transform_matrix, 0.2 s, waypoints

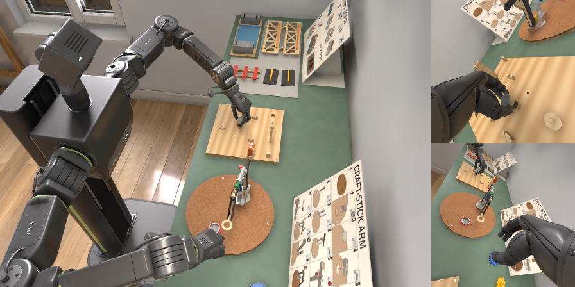R 483 -305 226, 0 0 -100, 56 83 0, 31, tips 13 17 104, 20 61 105, 5 60 105, -8 34 56, -18 33 50. L 469 315 51, 0 0 -100, -86 50 0, 20, tips 13 -23 105, 20 -56 105, 5 -55 105, -8 -34 48, -18 -33 44. Base. Camera 604 -599 1014, -16 62 -77, 98 20 -5
right matrix: -0.828 0.561 0.002 0.483 0.561 0.828 0.003 -0.305 0.000 0.003 -1.000 0.226; gripper: 0.031; thumb: 0.013 0.017 0.104; index: 0.020 0.061 0.105; middle: 0.005 0.060 0.105; ring: -0.008 0.034 0.056; little: -0.018 0.033 0.050
left matrix: -0.504 -0.864 -0.003 0.469 -0.864 0.504 0.002 0.315 0.000 0.003 -1.000 0.051; gripper: 0.020; thumb: 0.013 -0.023 0.105; index: 0.020 -0.056 0.105; middle: 0.005 -0.055 0.105; ring: -0.008 -0.034 0.048; little: -0.018 -0.033 0.044
base: 0.000 0.000 0.000

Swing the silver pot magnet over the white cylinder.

right matrix: -0.828 0.561 0.002 0.482 0.561 0.828 0.003 -0.304 0.000 0.003 -1.000 0.227; index: 0.020 0.061 0.106; middle: 0.004 0.062 0.106; ring: -0.008 0.034 0.055; little: -0.018 0.033 0.049
left matrix: -0.496 -0.868 -0.001 0.468 -0.868 0.496 0.001 0.311 -0.001 0.002 -1.000 0.075; gripper: 0.005; thumb: 0.014 -0.042 0.099; index: 0.019 -0.048 0.103; middle: 0.005 -0.046 0.102; ring: -0.009 -0.035 0.047; little: -0.018 -0.034 0.043
base: 0.000 -0.001 0.000
